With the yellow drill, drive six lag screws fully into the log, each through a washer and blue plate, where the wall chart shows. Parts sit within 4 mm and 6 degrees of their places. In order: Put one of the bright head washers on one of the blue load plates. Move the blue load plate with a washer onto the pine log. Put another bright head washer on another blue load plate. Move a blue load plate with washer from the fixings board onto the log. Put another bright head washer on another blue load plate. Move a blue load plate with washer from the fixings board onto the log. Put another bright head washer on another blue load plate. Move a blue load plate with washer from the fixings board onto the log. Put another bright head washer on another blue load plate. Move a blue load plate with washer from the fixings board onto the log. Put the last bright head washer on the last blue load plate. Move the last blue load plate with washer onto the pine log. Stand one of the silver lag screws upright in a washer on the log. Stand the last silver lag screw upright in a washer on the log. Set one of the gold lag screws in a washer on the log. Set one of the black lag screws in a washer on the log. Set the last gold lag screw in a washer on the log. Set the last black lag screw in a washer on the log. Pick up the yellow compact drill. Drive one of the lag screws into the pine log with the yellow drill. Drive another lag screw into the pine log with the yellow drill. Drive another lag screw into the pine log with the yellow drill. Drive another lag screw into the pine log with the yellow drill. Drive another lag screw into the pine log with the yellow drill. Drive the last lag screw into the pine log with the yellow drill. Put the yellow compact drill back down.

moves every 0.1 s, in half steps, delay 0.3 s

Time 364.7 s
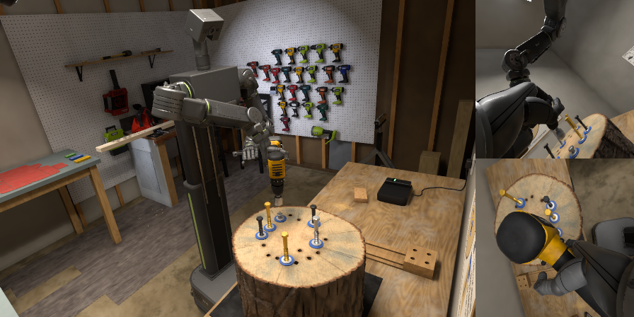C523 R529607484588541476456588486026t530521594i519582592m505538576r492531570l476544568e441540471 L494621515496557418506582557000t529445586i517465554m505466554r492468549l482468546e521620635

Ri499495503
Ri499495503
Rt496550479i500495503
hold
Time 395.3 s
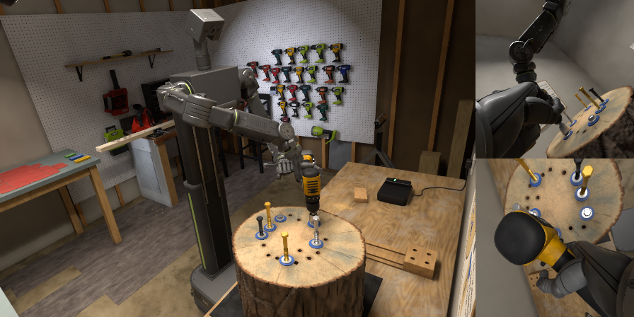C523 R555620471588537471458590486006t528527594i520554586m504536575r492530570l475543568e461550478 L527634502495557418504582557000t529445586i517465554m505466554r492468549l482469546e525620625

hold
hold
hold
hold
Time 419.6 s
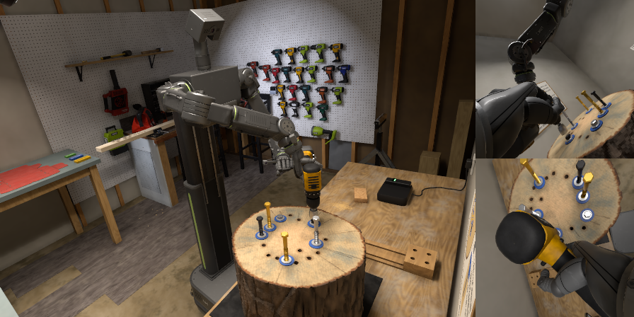C523 R555616471588538473457589485007t528529594i517560591m505536575r492530570l475542568e461548478 L526631502494557418504582557000t529445586i517465554m505466554r492468549l482469546e529619626

hold
Ri500494502m500495483
Ri501494502
Ri502494502
Ri502494502m500495482
Ri502494502
Ri501494502
Ll500500499
hold
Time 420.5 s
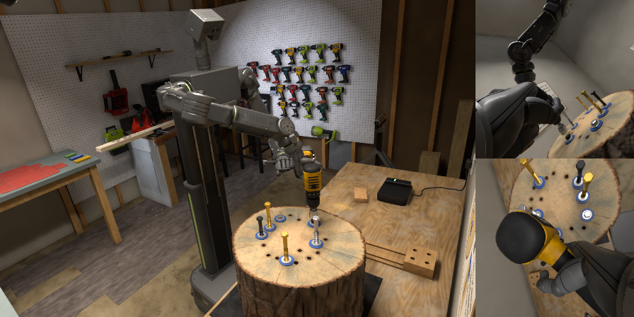C523 R555616471588538473457589485013t528526594i519567597m505537575r492530570l475543568e461548478 L526631502494557418504582557000t529445586i517465554m505466554r492468549l482468546e529619626

hold
Ri500512500 Ll500501500
Ri499508501
Ri497503502
Ri497495503m500495485
hold
Ri500494503
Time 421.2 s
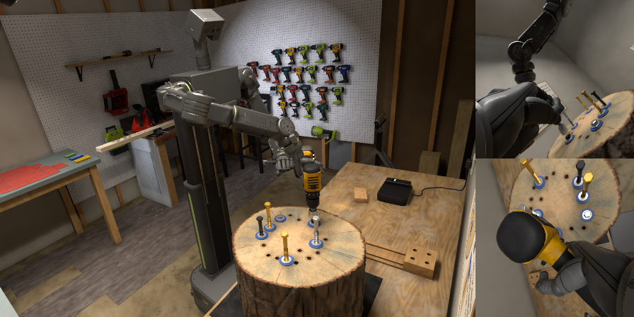C523 R555616471588538473457589485020t528525594i519578598m505537576r492530570l475543568e460548478 L526631502494557418504582557000t529445586i517465554m505466554r492468549l482469545e529619625

Ri502494503 Ll500499500
hold
hold
R494492504 L496500504l501500501
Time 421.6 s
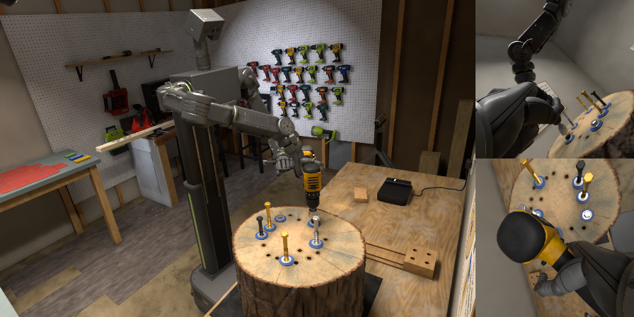C523 R555616471588538473457589485025t528520594i517580600m505537576r492530570l475543568e461548478 L526631502494557418504582557000t529445586i517465554m505466554r492468549l482469545e529619626

R494494502 L494502504
R494498502 L496506504
R494502502 L498508504
R494504504 L500510504
R494504506 L502510502
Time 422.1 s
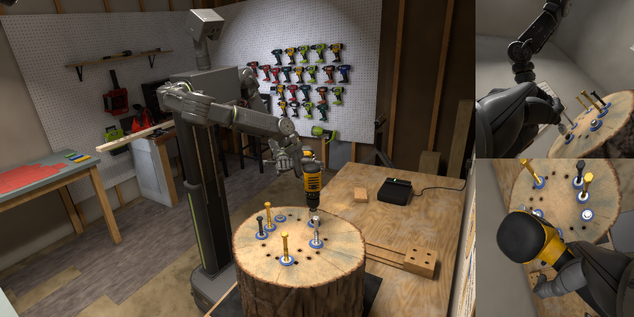C523 R555616471588538473457589485027t528520594i518581601m505537576r492530570l475543568e461548478 L526631502494557418504582557000t529445586i517465554m505466554r492468549l482468546e528619625

R494502506 L502508502
R494500506 L502506502l499500500
hold
R492494506 L500500504
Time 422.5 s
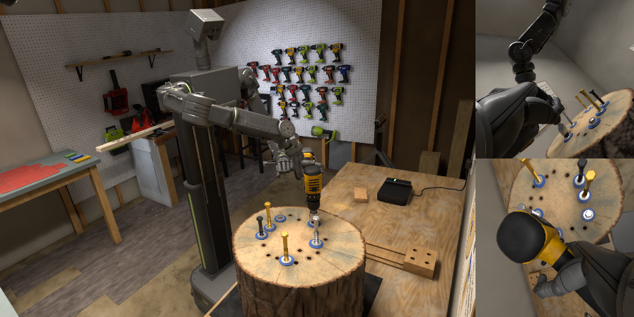C523 R555618471589538473457589485026t528520594i518581601m505537576r492530570l475543568e461549478 L527633502494557418504582557000t529445586i517465554m505466554r492468549l482468546e526620625

Ll500500499
hold
hold
Rt499544485i499454477m500496479r500502479l506489477
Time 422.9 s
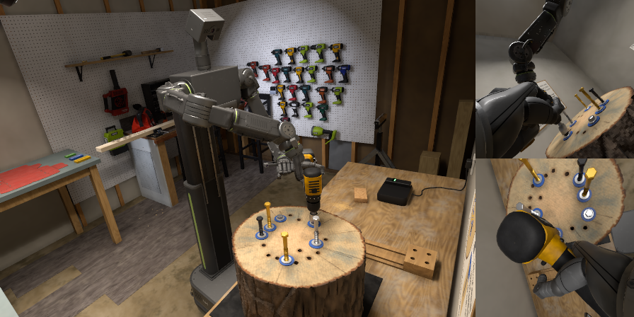C523 R555619471588538473457589485026t528520594i518581601m505537576r492530570l475543568e461550478 L527634502494557418504582557000t529445586i517465554m505466554r492468549l481468546e526620625

R492490507t500543485i499452447m500497477r500504476l507487474 L496498504
Rt499548481i498465443m500497475r499505475l506489470 Ll500500501
R489490509t497552478m499498473r499506473l506490470 L496496504
Rt495553477m499499472
Rm499500471r499507472l506492468 Ll501500500
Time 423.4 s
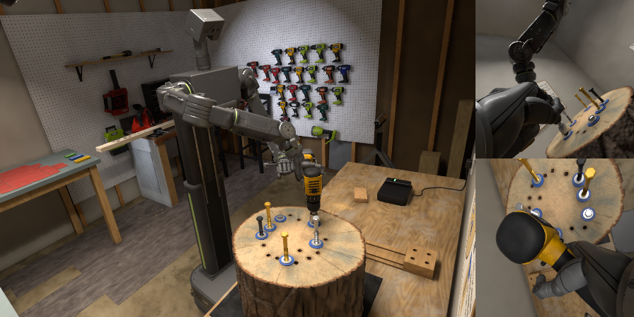C523 R555619471588538472457589486016t530517595i519555585m505537575r492530570l476543568e461550478 L527634502494557418504582557000t529445586i517465554m505466554r492468549l481468545e525620625

R492492507t497547480m499500470r499506471
Rt498545479m499499469l506492469
Rt497544480i496483457m499499468r499506470l507491469 L498496502
R492494507t497543479r499506469l506493468 L498494502l500500501
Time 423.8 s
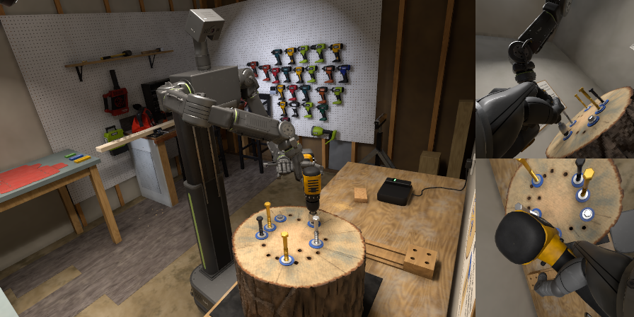C523 R555619471588538472457589486009t528524595i519555585m504536575r492530570l476543568e461550478 L527634502495557418504582557000t529445586i517465554m505466554r492468549l482468546e525620625

Rt497542480l506493469
Rt496544477r499506468l506492469
Rt497542478l506493468 Ll499500500
Rt498540480l506492468
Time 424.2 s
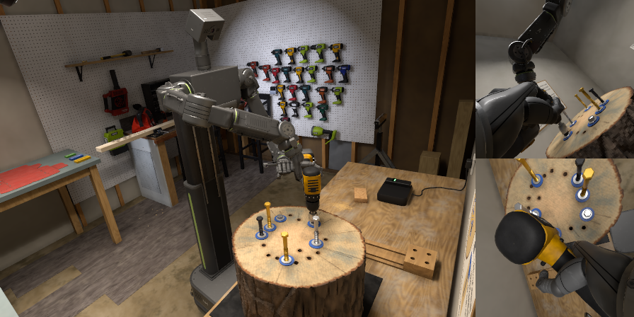C523 R555619471588538472457589486006t529527594i520555585m504536575r492529570l476542568e461550478 L527634502495557418504582557000t529445586i517465554m505466554r492468549l482468546e525620625

Rt498542478l506492469
Rt497541478l506491469
Rt496541479l506493468
Rl506492469
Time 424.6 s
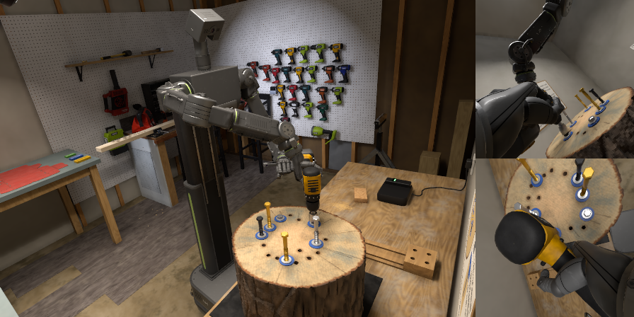C523 R555619471588538472457589486004t528528593i520555585m504536575r492529570l476542568e461550478 L527634502494557418504582557000t529445586i517465554m505466554r492468549l482468546e525620625

Rt497541479i495483458r500506468
Rt498540479l506493468
Rt498539480l506492468 Ll501500500
Rl506492469
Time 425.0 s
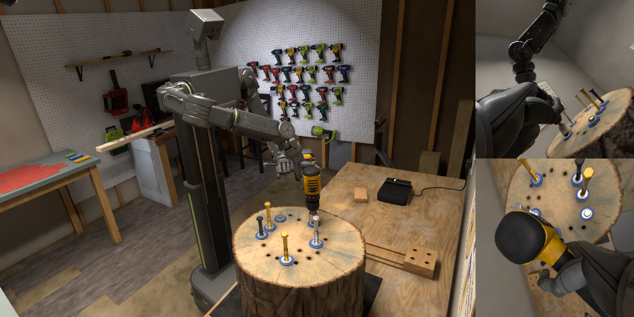C523 R555619471588538472457589486004t528529593i520555585m504536575r492529570l476542568e461550478 L527634502495557418504582557000t529445586i517465554m505466554r492468549l481468546e525620625

Rl507491469
Rr499506468l506493468
Rt498540480l506492469
Rt497541479
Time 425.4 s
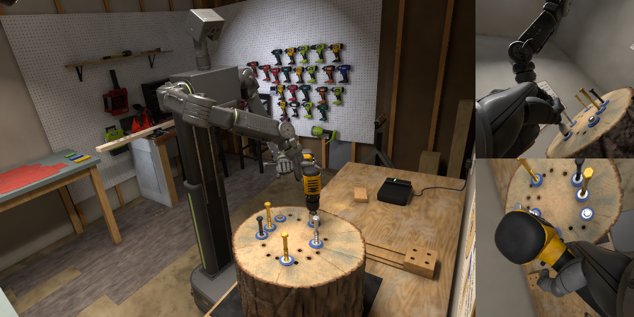C523 R555619471588538472457589486004t529529593i520555585m504536575r492529570l476542568e461550478 L527634502494557418504582557000t529445586i517465554m505466554r492468549l482468546e525620625

Rl506493468
Rt497539481l506492468
Rt496541478l506492469 Ll499500500
Rt497541478l506491469
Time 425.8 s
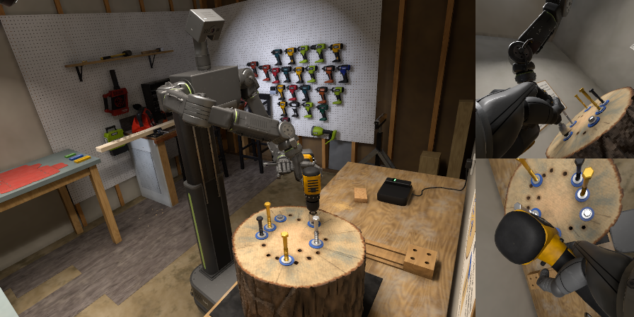C523 R555619471588538472457589486004t529529593i520555585m504536575r492529569l476542568e461550478 L527634502494557418504582557000t529445586i517465554m505466554r492468549l482468546e525620625

Rl506492469
hold
Rt498540480
Rt498539481
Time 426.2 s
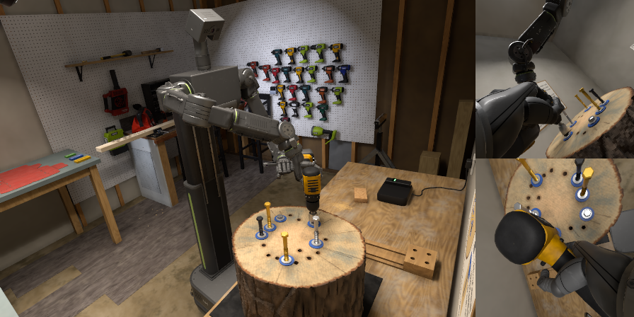C523 R555619471588538472457589486004t528529593i520555585m504536575r492529569l476542568e461550478 L527634502495557418504582557000t529445586i517465554m505466554r492468549l481468546e525620625

hold
Ll501500500
R492494506t498540479l507491470
Rt497541478l506492469
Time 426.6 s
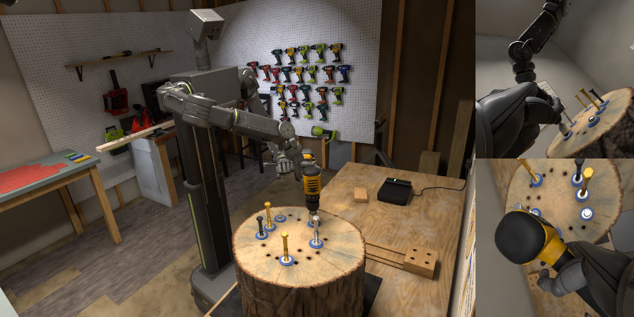C523 R555619471588538472457589486004t529528594i520555585m504536575r492529569l476542568e461550478 L527634502495557418504582557000t529445586i517465554m505466554r492468549l481468546e525620625

Rt497539481l506492470 L498498504
Rt497539480
Rt496541480l506492469 L498500504
R492494506t496541478
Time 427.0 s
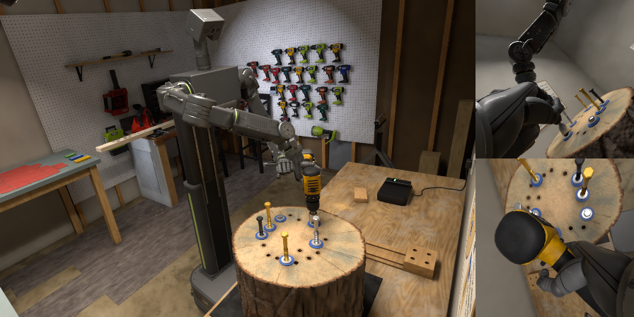C523 R555619471588538472457589486004t529529593i520555585m504536575r492529569l476542568e461550478 L527634502494557418504582557000t529445586i517465554m505466554r492468549l482468546e525620625

Rt497539480l506492470
Rl507491470
Rt497541479l506492469 L498498502l499500500
Rt497541478l506492470
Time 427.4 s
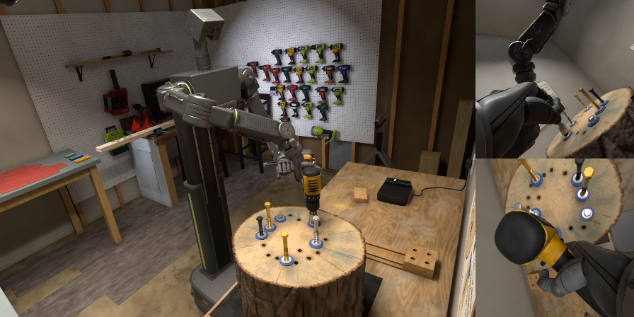C523 R555620471588538472457589486004t528529594i520555585m504536575r492529569l476542568e461550478 L527634502494557418504582557000t529445586i517465554m505466554r492468549l482468546e525620625

R490494505t497541479m500499468
Rl505492469 L498498504
hold
R492492506l506492470
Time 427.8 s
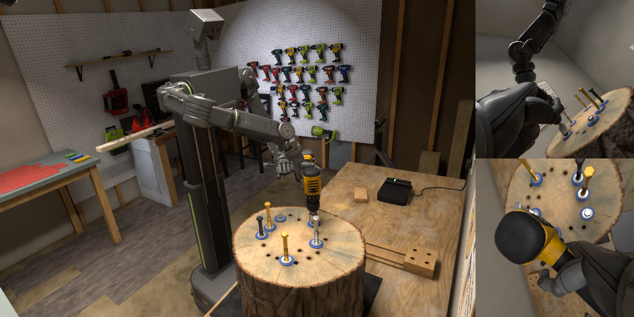C523 R555620471588538473457589486004t528529593i520555585m504536575r492529569l476542568e461550478 L527634502494557418504582557000t529445586i517465554m505466554r492468549l481468546e525620625

Rl506490470 Ll501500501
Rt497542478l505492469
Rl506492470
hold
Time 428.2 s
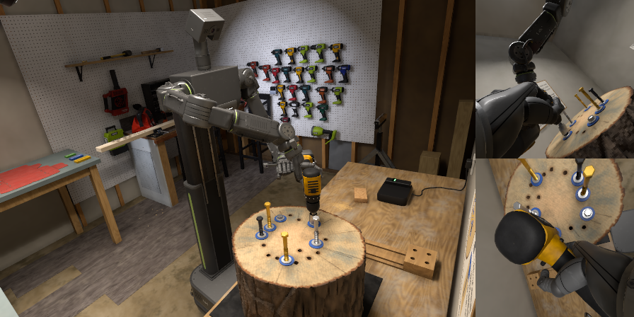C523 R555620471588538473457589486004t528529594i520555585m504536575r492529569l476542568e461550478 L527634502495557418504582557000t529445586i517465554m505466554r492468549l481468546e525620625

Rm499499468r499506468l505492469
hold
Rl506492470
Rt497542478l506490470
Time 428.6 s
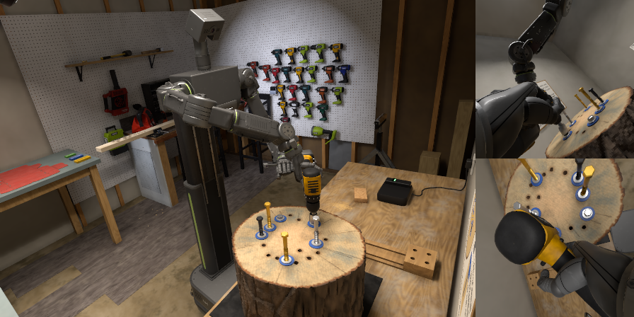C523 R555620471588538472457589486004t528528594i520555585m504536575r492529569l476542568e461550478 L527634502494557418504582557000t529445586i517465554m505466554r492468549l482468546e525620625

Rl505492469 Ll500500499
Rl505492470
Rt498541478 Ll499500499
Rl505492469
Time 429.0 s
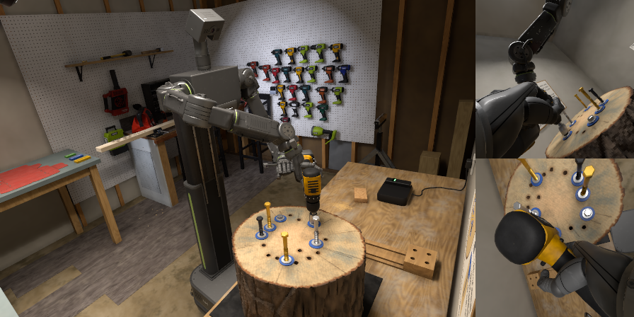C523 R555620471588538472457589486004t528528594i520555585m504536575r492529569l476542568e461550478 L527634502494557418504582557000t529445586i517465554m505466554r492468549l482468546e525620625

Rt498540479
Rl505492470
Rt498539480l506490470 Ll500500501
Rt498539481l505492469
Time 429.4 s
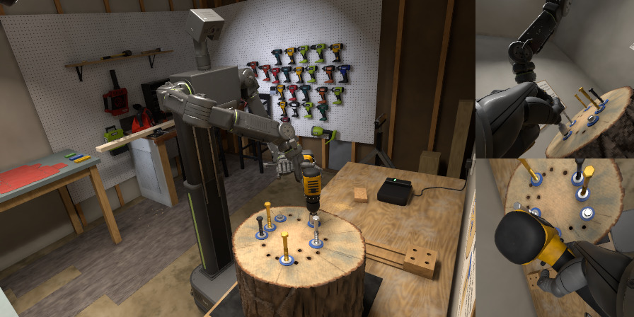C523 R555620471588538473457589486004t528529593i520555585m504536575r492529569l476543568e461550478 L527634502494557418504582557000t529445586i517465554m505466554r492468549l481468545e525620625

Rl505492470 Ll501500501
Rl506491470
Rl505492469
Rt496541479
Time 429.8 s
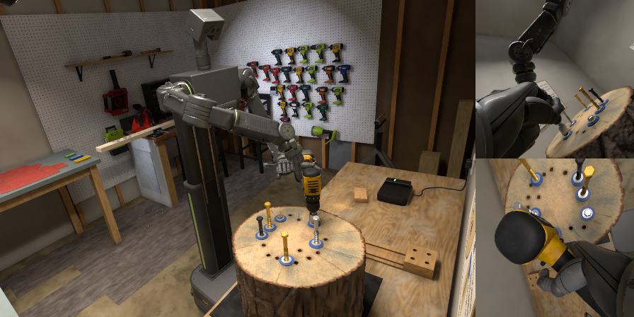C523 R555620471588538473457589486004t529529593i520555585m504536575r492529569l476543568e461550478 L527634502494557418504582557000t529445586i517465554m505466554r492468549l481468546e525620625

R492490506t497539480l506492470 L498496504
Rl506490470
Rt498540479l505492469
Rt497541479l506492470
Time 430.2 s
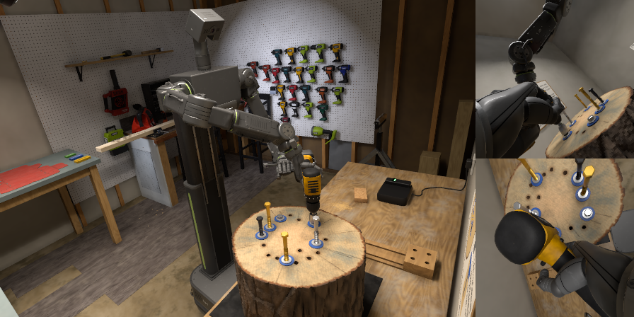C523 R555620471588538472457589486004t529528594i520555585m504536575r492529569l476543568e461550478 L527634502494557418504582557000t529445586i517465554m505466554r492468549l482468546e525620625

Rt497539481 Ll500500499
R492494506l505492469 L498498502
Rt496541479 L498500502
Rt497541479l506492470
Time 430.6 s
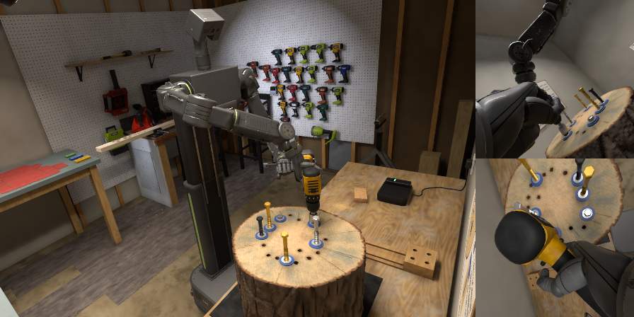C523 R555620471588538472457589486004t529529593i520555585m504536575r492529569l476542568e461550478 L527634502494557418504582557000t529445586i517465554m505466554r492468549l482468546e525620625

Rl506490470
Rt497542478l505492469 L498498504
Rl505492470 Ll500500501
Rl506491470
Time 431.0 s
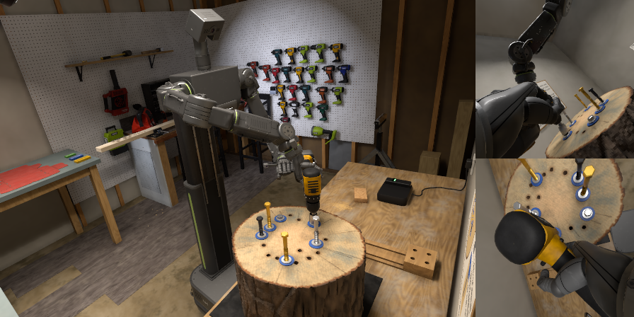C523 R555620471588538472457589486004t528528594i520555585m504536575r492529569l476543568e461550478 L527634502495557418504582557000t529445586i517465554m505466554r492468549l482468545e525620625

Rl505492469
hold
Rl505492470
Rl506490470
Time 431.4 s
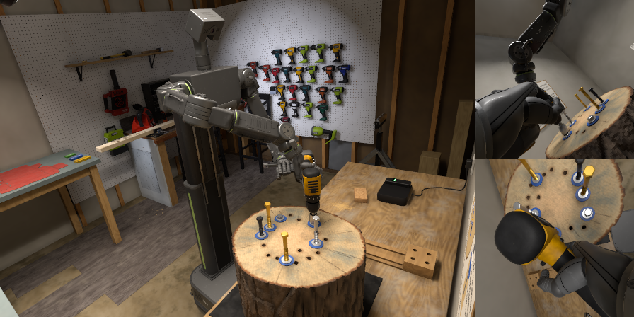C523 R555620471588538472457589486004t528528594i520555585m504536575r492529569l476543568e461550478 L527634502495557418504582557000t529445586i517465554m505466554r492468549l482468546e525620625

Rl505492469
Rt497542478l505492470 Ll499500500
Rl506491470
Rl505492469
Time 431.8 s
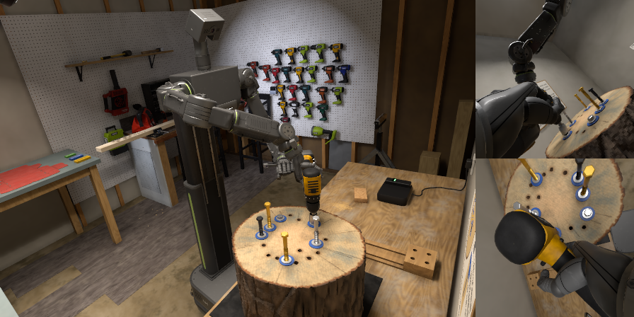C523 R555620471588538472457589486004t528528594i520555585m504536575r492529569l476543568e461550478 L527634502495557418504582557000t529445586i517465554m505466554r492468549l482468546e525620625

Rt499541479
Rt498541478l506492470
Rt498540479l506490470
Rl505492469 Ll501500500
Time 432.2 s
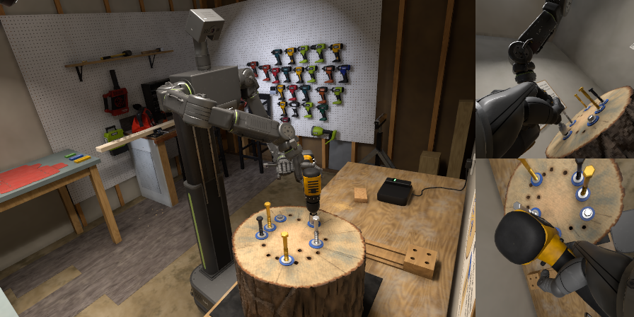C523 R555620471588538473457589486004t528528594i520555585m504536575r492529569l476543568e461550478 L527634502495557418504582557000t529445586i517465554m505466554r492468549l481468546e525620625

Rt498539481l506492470
hold
Rt497539481l505492469
hold
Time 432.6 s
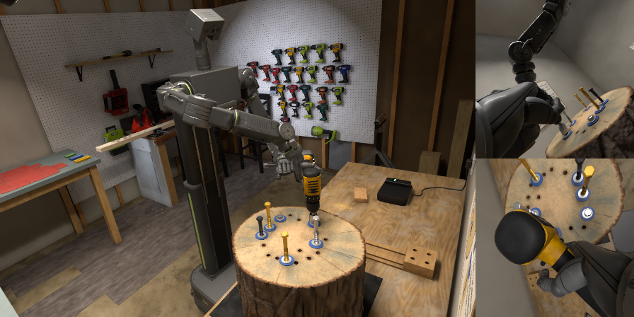C523 R555620471588538473457589486004t529529593i520555585m504536575r492529569l476543568e461550478 L527634502495557418504582557000t529445586i517465554m505466554r492468549l481468546e525620625

R492486506l506492470 L498492504
R492480506t496541479l506490470 L498486504
R492472504t497542478l505492469 L498478504
R492466504t497541479l505492470e500480500 L496474504e522492497
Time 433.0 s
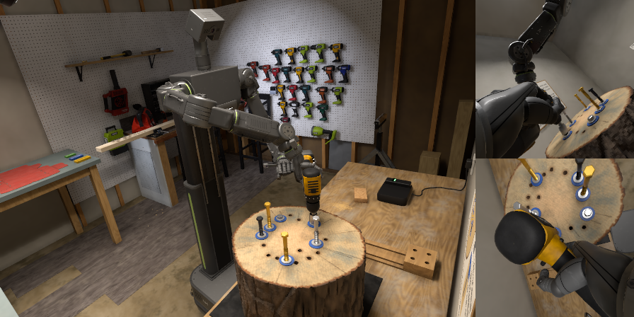C523 R555620471588538472457589486004t529528594i520555585m504536575r492529569l476543568e461550478 L527634502495557418504582557000t529445586i517465554m505466554r492468549l482468546e525620625

R494468502e498478500 L496478504
Rl505492469e498484500
hold
Rl506492470
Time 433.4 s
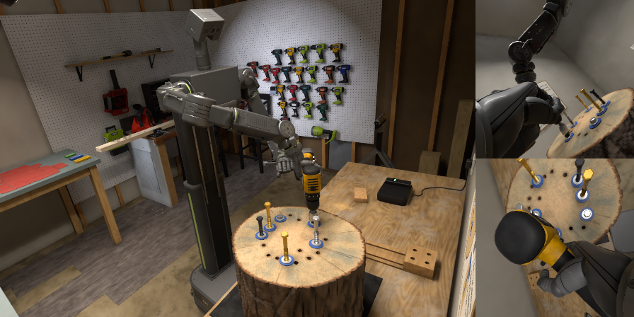C523 R555617471588538472457589486004t528528594i520555585m504536575r492529569l476543568e461548478 L527631502494557418504582557000t529445586i517465554m505466554r492468549l482468546e528619625

Rl506490470
R492490506l505492469
Rl506492470
Rr500506468
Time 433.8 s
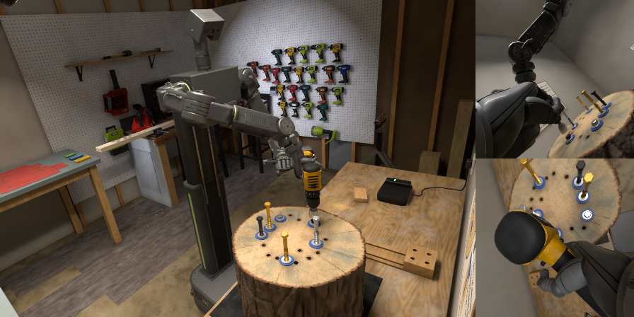C523 R555616471588538473457589485004t528528594i520555585m504536575r492529569l476543568e461547478 L527631502494557418504582557000t529445586i517465554m505466554r492468549l482468546e529619626

Rt498540480i496480475m500499470r500505469l505492470
Ri498494502
hold
Ri498494502
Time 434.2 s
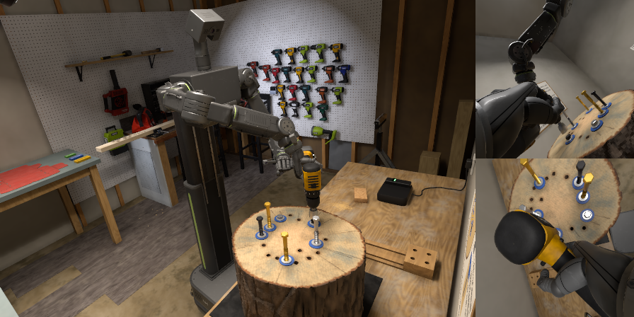C523 R555616471588538473457589485004t528528594i520555585m504536575r492529569l476542568e461547478 L527630502494557418504582557000t529445586i517465554m505466554r492468549l482468546e529619626

Ri498494502
Ri499494502m500497474
hold
hold
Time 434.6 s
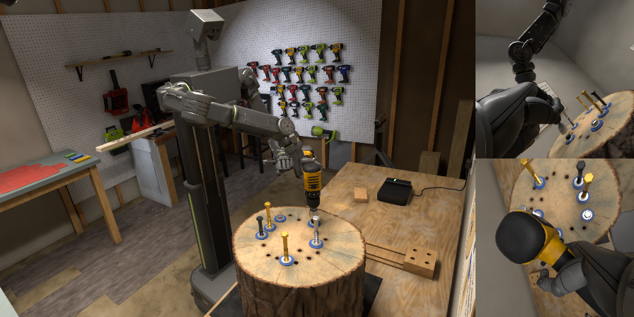C523 R555616471588538473457589485006t529529594i518559590m505536575r492529570l475542568e461547478 L527630502494557418504582557000t529445586i517465554m505466554r492468549l482468546e529619626

Ll500500499
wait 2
Ri500495502
Ri501494502
Ri501494502 Ll500500501
Ri502494502
Ri501494502
